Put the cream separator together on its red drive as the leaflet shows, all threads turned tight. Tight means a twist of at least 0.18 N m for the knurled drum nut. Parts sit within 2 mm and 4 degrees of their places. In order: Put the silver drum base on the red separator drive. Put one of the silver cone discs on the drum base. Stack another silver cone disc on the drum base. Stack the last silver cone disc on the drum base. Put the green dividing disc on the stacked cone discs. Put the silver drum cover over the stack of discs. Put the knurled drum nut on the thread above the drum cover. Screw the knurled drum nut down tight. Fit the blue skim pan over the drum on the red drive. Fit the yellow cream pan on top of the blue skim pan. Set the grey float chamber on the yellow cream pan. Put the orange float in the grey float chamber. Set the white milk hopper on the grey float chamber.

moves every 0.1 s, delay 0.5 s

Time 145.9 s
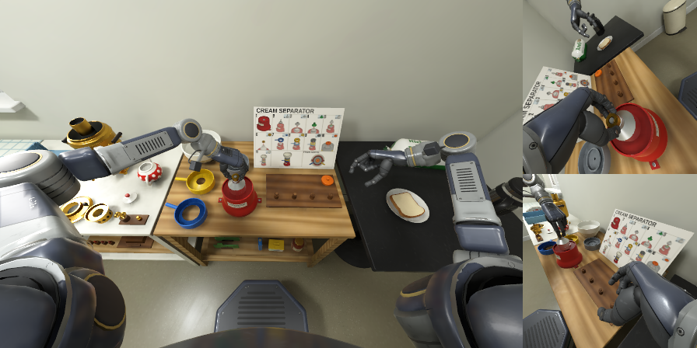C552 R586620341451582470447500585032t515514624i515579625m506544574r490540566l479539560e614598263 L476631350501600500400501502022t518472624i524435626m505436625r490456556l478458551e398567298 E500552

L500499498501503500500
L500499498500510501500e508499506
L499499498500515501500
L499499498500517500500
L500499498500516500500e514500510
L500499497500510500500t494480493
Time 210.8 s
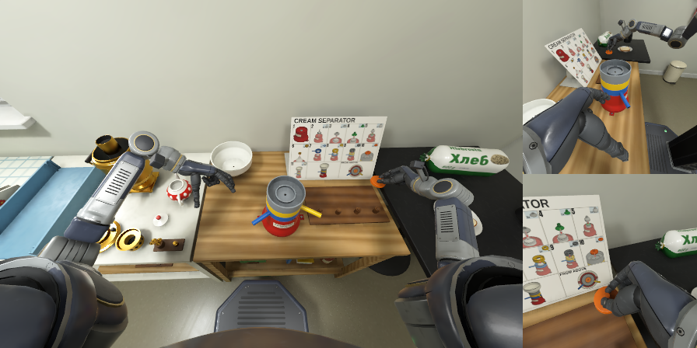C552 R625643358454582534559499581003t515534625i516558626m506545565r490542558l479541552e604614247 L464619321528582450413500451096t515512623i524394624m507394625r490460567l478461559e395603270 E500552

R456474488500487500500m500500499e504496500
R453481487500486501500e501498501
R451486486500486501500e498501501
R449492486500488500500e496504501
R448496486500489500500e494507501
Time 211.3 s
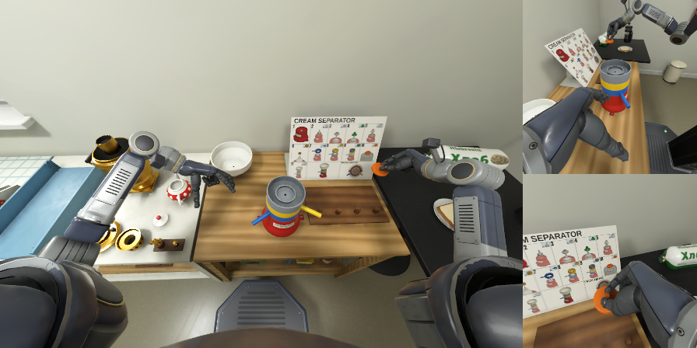C552 R608617353451582529551499586002t516534625i516557626m506545563r490543557l478542551e609609245 L464620321528582450413500451096t515512623i524394624m507394625r490460567l478461559e395603270 E500552

R449498485500490501500e493508502
R449499485500490501500e493507503
R449499485500490500500e493506505
R449499485500491500500e493506507
R449500485500491500500t502511497i501490497e494505509
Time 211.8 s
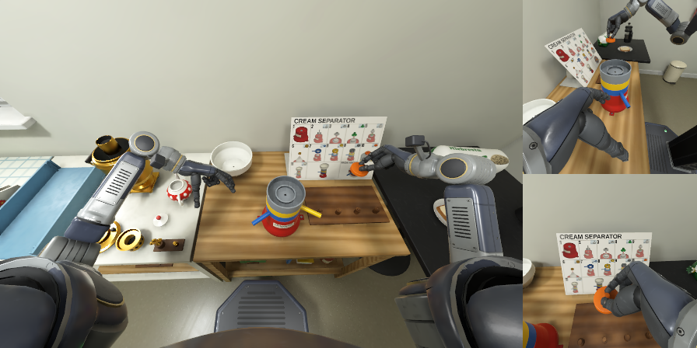C552 R581611345446582517529499596002t516534625i516557626m506545563r490543556l478542551e608611245 L464620321528582450413500451096t515512623i524394624m507394625r490460567l478461559e395603270 E500552

R449500486500490500500t503509497i501491497e495504512
R449500486500490500500t502507498i500493498m500500501r500499501e495503516
R450500485500491501500m500499502l500499501e495502517
R451499486500491501500m500499503r500499502l501499502
R457501488500491500500
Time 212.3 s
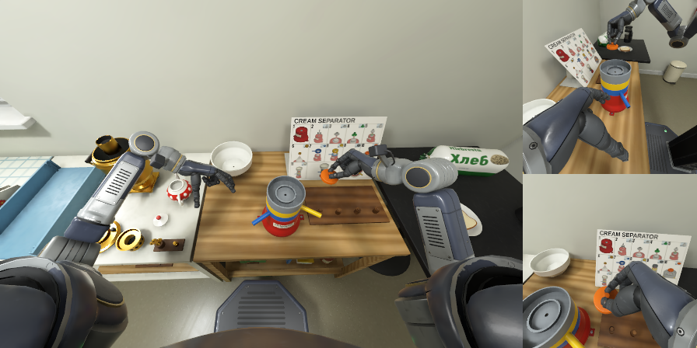C552 R556610338444582508514500599002t516534625i516557626m506545563r490543556l478542551e604614246 L464620321528582450413500451096t515512623i524394624m507394625r490460567l478461559e395603270 E500552

R471506491500494500500
R485509494
R495506497
hold
hold
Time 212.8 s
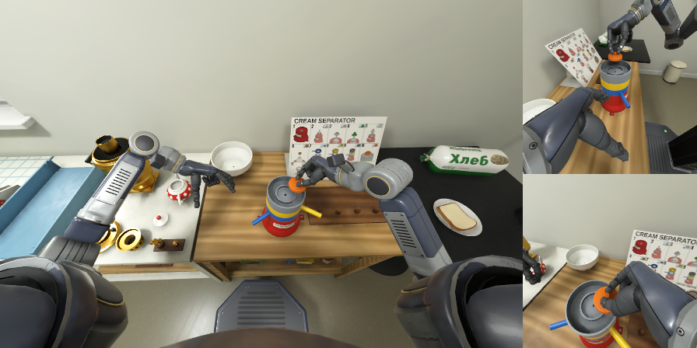C552 R527611329443582497494500600002t517533625i516558626m507544565r490542558l479541553e601615257 L464620321528582450413500451096t515512623i524394624m507394625r490460567l478461559e395603270 E500552

hold
hold
hold
R501500499
hold
hold
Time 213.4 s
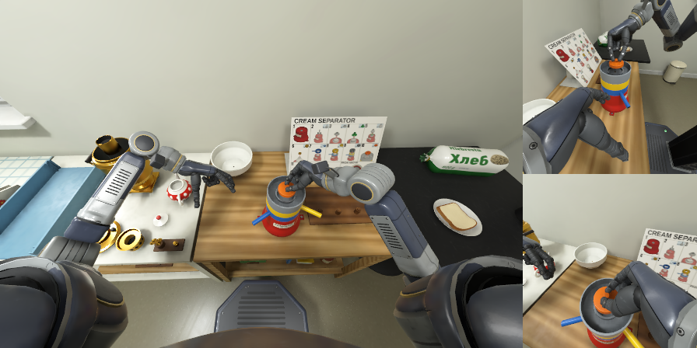C552 R523613328443582496492500600002t517533625i516558626m506544566r490542559l479541553e598617257 L464620321528582450413500451096t515512623i524394624m507394625r490460567l478461559e395603270 E500552

R500505500
R500510501
R500512501
R500510500
R500505499
hold
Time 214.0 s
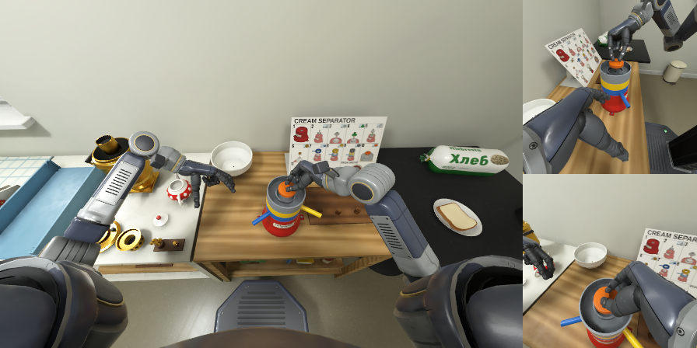C552 R523614328443582496492500600002t517533625i516558626m506544566r490542559l479541553e598617256 L464620321528582450413500451096t515512623i524394624m507394625r490460567l478461559e395603269 E500552

hold
hold
R500502499
R500504499
R501505499t500507498m500500501r500500501l500500501
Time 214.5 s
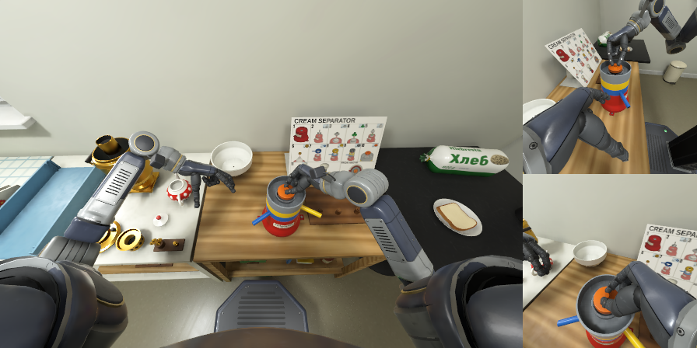C552 R523619329443582496492500600002t517533625i516558626m506544566r490542559l479541553e596620253 L464620321528582450413500451096t515512623i524394624m507394625r490460567l478461559e395603269 E500552

R501504499
R500504499
R500504499
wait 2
Rt501505499i501494498
R500501499t500502500i500498500
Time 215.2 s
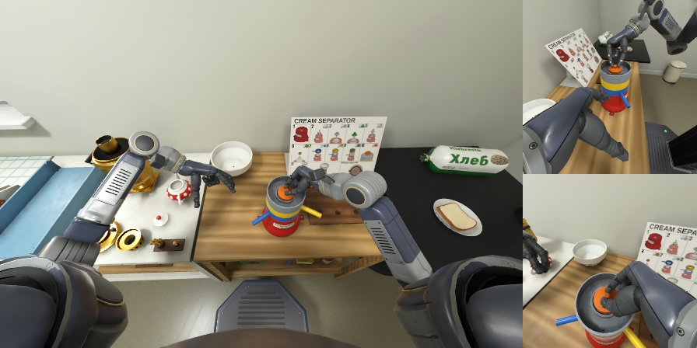C552 R523621329443582496492500600002t516534625i516558626m507544567r490542559l478541554e595621251 L464620321528582450413500451096t515512623i524394624m507394625r490460567l478461559e395603270 E500552

Rt500499500i500501500
Rt500498500i500503500
Rt500497500i500504500
Rt500496500i499505500
Rt499489499i498514499m500500502r500499503l500499502
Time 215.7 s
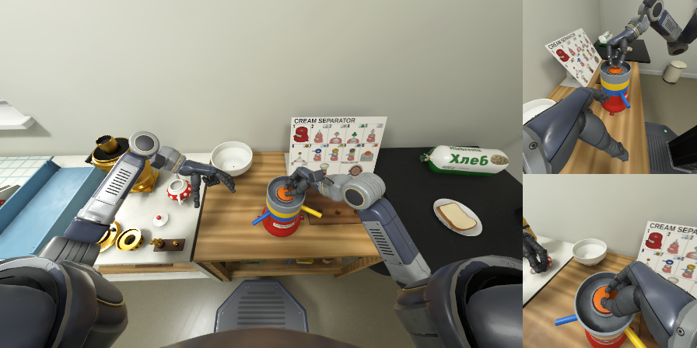C552 R523622329443582496492499600003t516533625i516557626m507544567r490542560l478541554e595621250 L464620321528582450413500451096t515512623i524394624m507394625r490460567l478461559e395603270 E500552

Rt499488499i499514498r500499504l500499504
Rt499492499i499513498m500500502r500499504
Rt499500500m500500502r500499503l501499503
Ri500499501m500500505r500500502
Rt499504500i500496501r500500502
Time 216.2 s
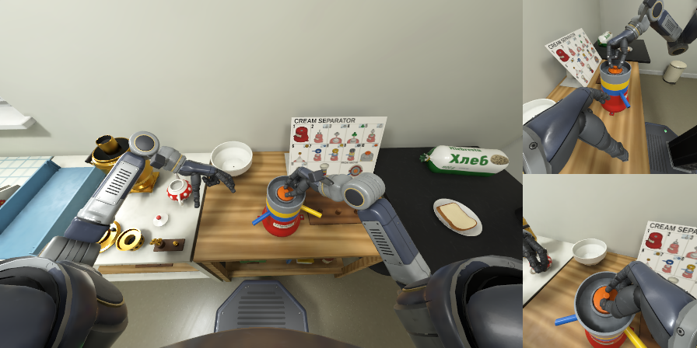C552 R523622329443582496492500600010t516528625i515562626m507544567r490542560l478541554e595621250 L464620321528582450413500451096t515512623i524394624m507394625r490460567l478461559e395603270 E500552

Rt500503500i501495501m500500504r500500501l500500501
Rt499503500
Rt500502500i500498500
hold
hold
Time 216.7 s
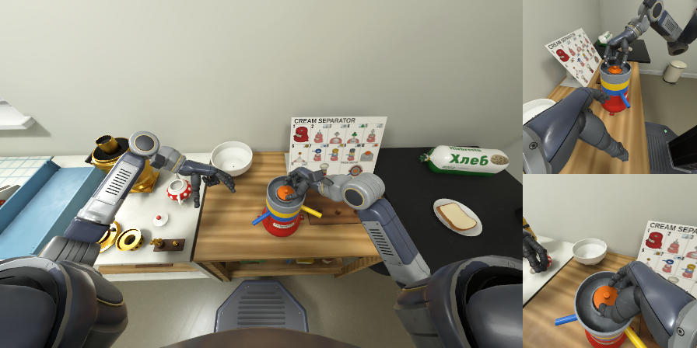C552 R523622329443582496492500600022t515522624i515574625m507544572r490541565l479539559e594621250 L464620321528582450413500451096t515512623i524394624m507394625r490460567l478461559e395603270 E500552

Rt499501500
R500498499
R500492499
R500485499e509493512
R501478499t500499500
R501475499
R500479499
R500485498
